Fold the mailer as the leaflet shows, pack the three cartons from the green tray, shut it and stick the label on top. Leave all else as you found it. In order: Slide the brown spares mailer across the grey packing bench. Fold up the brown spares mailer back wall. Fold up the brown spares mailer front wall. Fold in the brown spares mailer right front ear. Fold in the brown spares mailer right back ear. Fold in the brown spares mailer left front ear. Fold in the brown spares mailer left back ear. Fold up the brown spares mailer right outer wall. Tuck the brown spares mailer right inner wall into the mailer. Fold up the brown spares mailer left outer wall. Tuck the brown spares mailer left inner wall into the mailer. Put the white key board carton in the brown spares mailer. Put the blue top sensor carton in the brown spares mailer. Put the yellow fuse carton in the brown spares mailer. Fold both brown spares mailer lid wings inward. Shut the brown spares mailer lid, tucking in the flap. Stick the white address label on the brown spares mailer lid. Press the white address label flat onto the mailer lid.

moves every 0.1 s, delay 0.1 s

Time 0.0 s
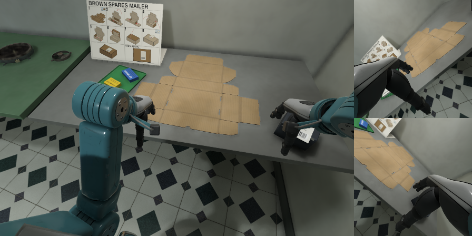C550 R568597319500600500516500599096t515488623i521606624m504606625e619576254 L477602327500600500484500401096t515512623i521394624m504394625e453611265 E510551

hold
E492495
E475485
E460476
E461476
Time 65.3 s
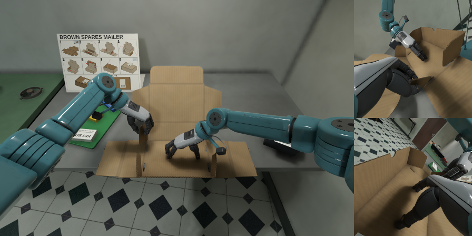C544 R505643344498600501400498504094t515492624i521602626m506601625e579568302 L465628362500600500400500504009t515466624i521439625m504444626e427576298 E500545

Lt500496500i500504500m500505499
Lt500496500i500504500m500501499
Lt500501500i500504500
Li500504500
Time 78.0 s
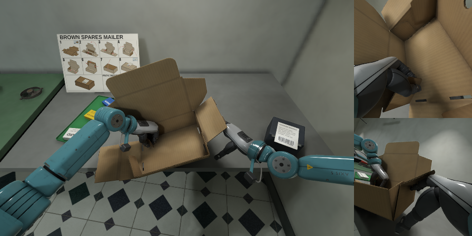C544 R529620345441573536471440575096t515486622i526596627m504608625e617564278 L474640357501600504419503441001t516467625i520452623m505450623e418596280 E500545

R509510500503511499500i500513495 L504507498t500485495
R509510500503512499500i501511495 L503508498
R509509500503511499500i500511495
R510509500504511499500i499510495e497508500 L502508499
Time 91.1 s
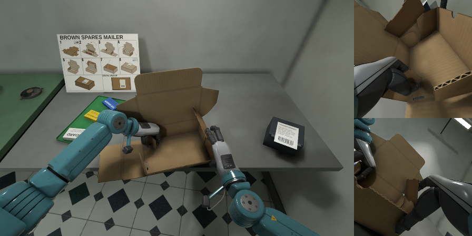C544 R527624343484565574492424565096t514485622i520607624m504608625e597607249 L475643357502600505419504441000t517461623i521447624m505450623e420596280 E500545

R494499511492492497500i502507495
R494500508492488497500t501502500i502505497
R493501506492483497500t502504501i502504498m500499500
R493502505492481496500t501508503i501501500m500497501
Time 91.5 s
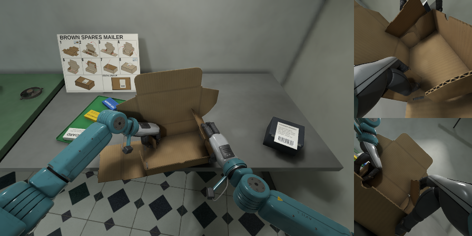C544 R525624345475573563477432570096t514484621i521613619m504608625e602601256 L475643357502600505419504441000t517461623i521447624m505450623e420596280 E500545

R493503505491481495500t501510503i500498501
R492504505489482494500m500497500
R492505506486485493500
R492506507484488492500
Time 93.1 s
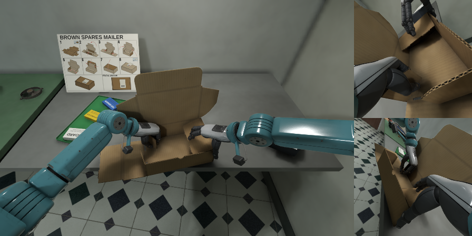C544 R524630345484598510422482559096t516494625i521608622m505604625e606559291 L475643357502600505419504441000t517461623i521447624m505450623e420596280 E500545

Rt499499500
R501502501
R501502501499500500500
Rt500499500
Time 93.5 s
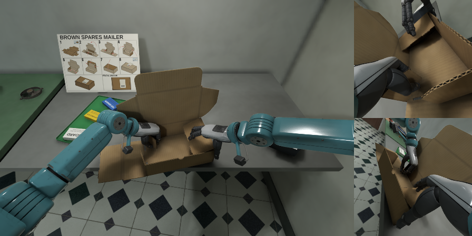C544 R524630345484598509422482560096t515493625i521609622m505604625e606558291 L475643357502600505419504441000t517461623i521447624m505450623e420597280 E500545

hold
R501502501 L500516497 B500499501
R502502499500501500500i500501500 L501516497499502500500 B501498503
R503502497499502500500 L503516496 B502496507
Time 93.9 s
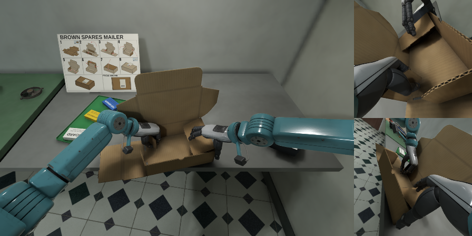C544 R525630345484598510422482560096t516492624i521609622m505604625e607559291 L475643357502600505419505442000t517461623i521447624m505450623e420597280 E500545

R504502496499503500500 L505516496499503501500 B503494510
R505502495499503500500i500499500 L506516496499503501500 B504492513
R506502493500503500500 L507516495499504501500 B505491516
R506501492500504499500 L508516495499505501500 B506490519
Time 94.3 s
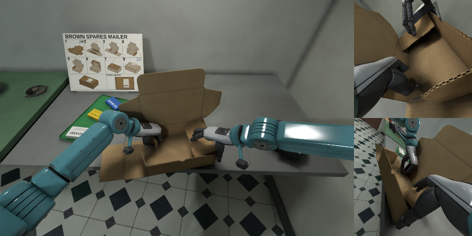C544 R526630342484598510424482563096t516492624i521609622m505604625e610561288 L477643356502600505417505445000t517461623i521447624m505450623e421597281 E500545

R507501491499504499500 L509516494499505501500 B506489520
R507502491499504500500 L509516494498505501500 B507489521
R507502491499505500500 L509516494498505501500 B507488522
R506502490499505500500 L509516494499505501500 B507488522
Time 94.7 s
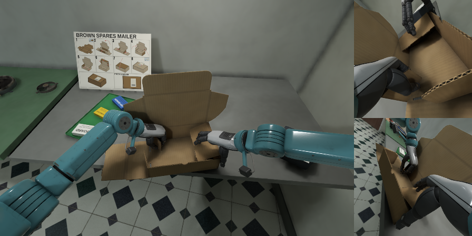C544 R529630338486598511429482568096t516492624i521609622m505603625e613564283 L481643355502600504413504450000t517461623i521447624m505450623e423596282 E500545

R506502490500505500500 L509516493499505501500 B506488521
R506502491500504500500 L508516494499505500500 B506489521
R505501491499504500500 L507516494499505500500 B506490519
R505501492499504500500 L506516494499505501500 B506491517
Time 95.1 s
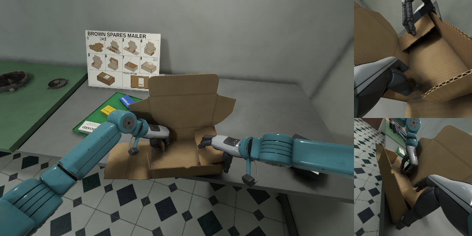C544 R532630333486598512433482572096t516492624i521609622m505603625e617566278 L485643353503600505410505456000t517461623i521447624m505450623e424596282 E500545

R504502494499503500500 L505516494499504501500 B505492515
R503502495500503500500 L504516495499503501500 B503493512
R502502497 L503516496 B502495509
R501501498 L501516496499502501500 B502497506
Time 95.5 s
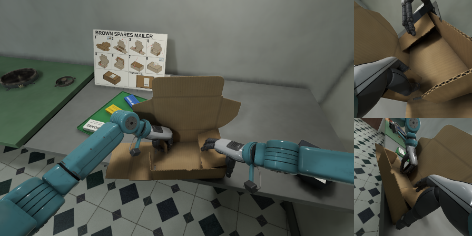C544 R533630330486598513436481574096t516492624i521609622m505603625e618567275 L487643352503600505409504459000t517461623i521447624m505450623e425596283 E500545

R501502500499501499500 L500516497
R500502501
R500502502499500500500
hold
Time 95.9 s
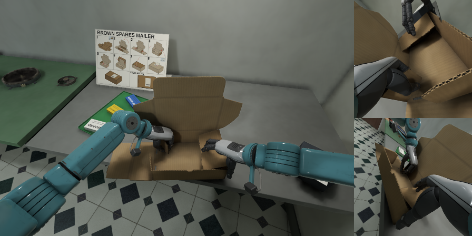C544 R533630330487598512436482575096t516492624i521609622m505603625e618567275 L487643352503600505408504460000t517461623i521447624m505450623e425596283 E500545

hold
R500501502 L500504501500500500500
L500507501
R500501501500500500500 L500510501t500489497i500507498
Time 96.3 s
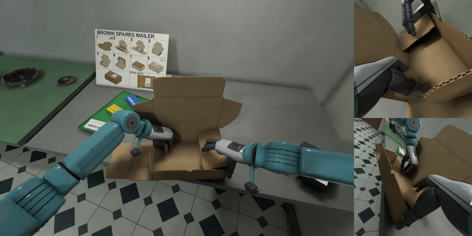C544 R533630330486598512436482575096t516492624i521609622m505603625e618567275 L487642352503600505409505460000t517462624i521447624m505450623e425596282 E500545

L500513500
hold
hold
hold
Re500507496
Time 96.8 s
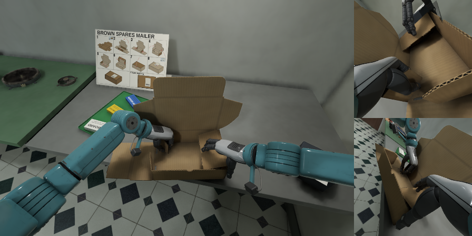C544 R533630330486598513436481575096t516492624i521609622m504603625e618567275 L487642352503600505409505460000t518462624i521447625m505450623e426596283 E500545

Re499515492
Re498519489
Re497520489
Re496520488
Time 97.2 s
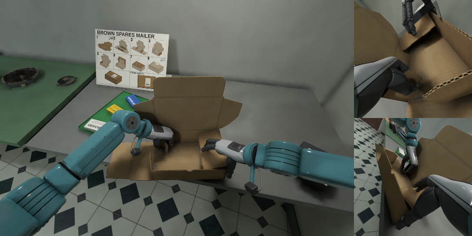C544 R533630330486598512436482575096t516492624i521609622m504603625e618574271 L487642352503600505409505460000t518462624i521447625m505450623e426596283 E500545

Re495520488
Re494520488
Re494518490
hold
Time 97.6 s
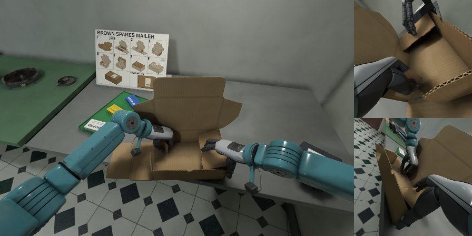C544 R533630330486598512436482575096t516492624i521609622m504603625e616582266 L487642353503600505409505460000t518462624i521447625m505450623e426596283 E500545

hold
hold
R503501507498492503500t500511502i500494502m500495501
R506500512497484506500t500526503i500485504m500489501
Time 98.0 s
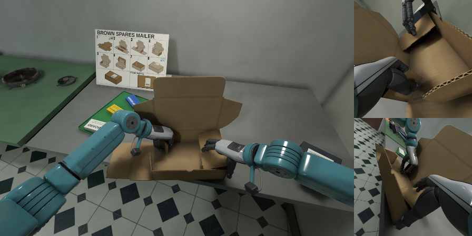C544 R533630330486598512435482574096t516492624i521609622m504603625e616581266 L487642352503600505409505460000t518462624i521447625m505450623e426596283 E500545

R509498516498481507500t501541501i499476504m500485500
R509497518499482507500t500541499i499477503m500485500
R506496518500483507500t501538495i500482502m500484498
R502496517501483505500t502532491i500485502m500487499
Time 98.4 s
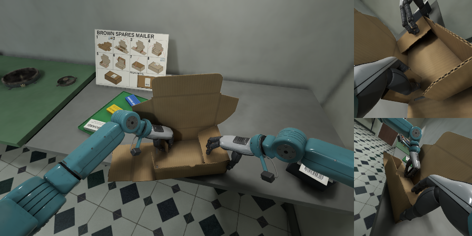C544 R537629335475597504420477556052t516519628i520583627m505589625e617574271 L487642353503600506409505459000t518461624i521446625m505450623e425596283 E500545

R500497515503484503500t503539482i500479497m500474496
R498498515505485502500t502532485i500474491m500471496
R498499514506486501500t500516493i500485493m500479497
R497499513506486501500t497502500i501496497m500494501
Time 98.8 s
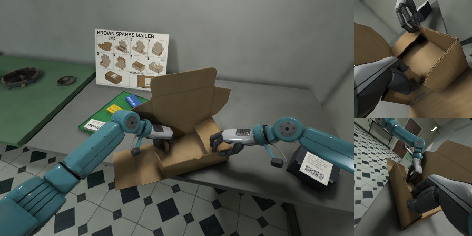C544 R537629340471596502411472536004t521544620i520563625m505563623e612577276 L487642353503600506409505459000t518461624i521445625m505450623e425596283 E500545

R497499513505487502500t494497502i501503500m500504503
R496500512504488503500t493495502i501505501m500507503
R496501511503490504500t492495501i501506501
R496503511503490504500t492496501i500506501
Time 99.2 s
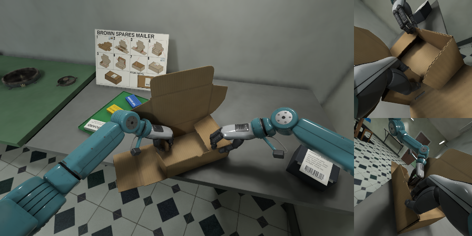C544 R537628344467594503407467517013t521537623i521566624m505564625e607580280 L487642353503600506409505459000t518461624i521445625m505450623e425596283 E500545

R496505511502490504500t493496501m500499500
R496506511502491504500t495497501
R496507510502492502500i500502500
R496509509501493498500t494498500
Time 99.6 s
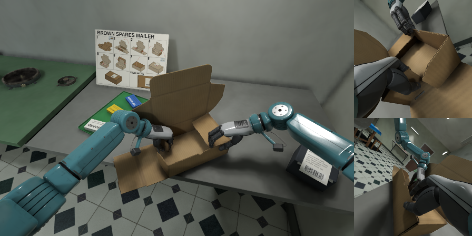C544 R536628347462592501408462504020t522532623i521570625m505564625e600581285 L487642353503600506409505459000t518461624i521445625m505450623e425596283 E500545

R495513508501496491500
R495518506501498486500t491498501
R496520505501500486500
R498520505500500488500t489497502
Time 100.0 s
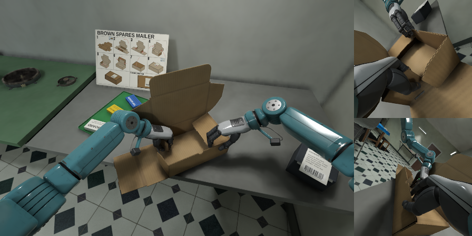C544 R535630348472596499404472499020t526533622i521572625m505564625e598579288 L487642354503600506409505459000t518461624i521445625m505450623e425596283 E500545

R499522505500500489500
R500523505501500488500i500501500
R499525505501500487500
R499524505501500488500t489496501
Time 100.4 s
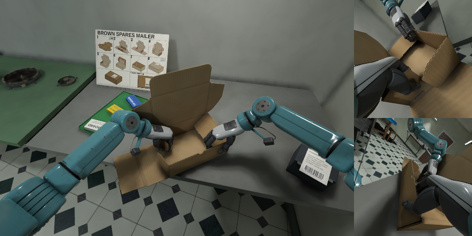C544 R536636348488599499401488499020t526533623i521572625m505564625e596578290 L487642353503600506409505459000t518461624i521445625m505450623e426596283 E500545

R500517505501500492500
Rm500501501
hold
Rt491491501i500498500m500506500
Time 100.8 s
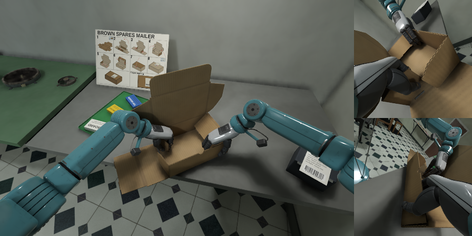C544 R536640348500600500400500499023t525531623i521573625m505564625e594577292 L487642353503600506409505459000t518461624i521445625m505450623e426596283 E500545

Rt489488501i500499500m499509499
Rt487487501
Rt489499501i500498500m500496500
R503504504500500501500t493503501i500497501m500496501
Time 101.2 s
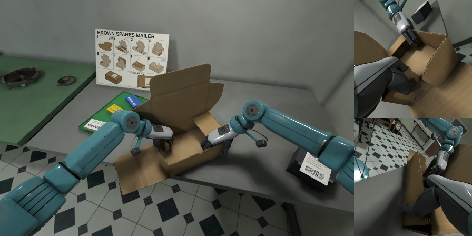C544 R536641348500600500400500499033t521524624i521572625m504573625e593577292 L487642353503600506409505459000t518461624i521445625m505450623e426596283 E500545

R504504504500500503500i500497500
R504504504500500504500t495504500i500496500m500495500
R505504504500500503500t495504500i500495500m500499500
R505505504500500503500t494504500
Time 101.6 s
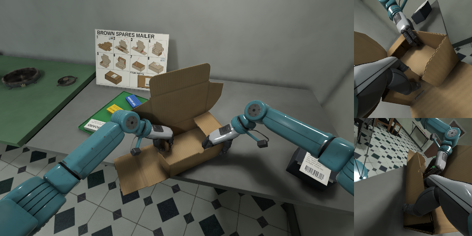C544 R537641348497600500400497499023t521528625i521567625m504566625e594578291 L487642353503600506409505459000t518461624i521445625m505450623e426596283 E500545

R505505504500500504500t494503500i500495500
R505504504500500505500t494503500i500495500
R505504504501500505500t493503500i500494500
R505505503501500505500t493503500i500494500
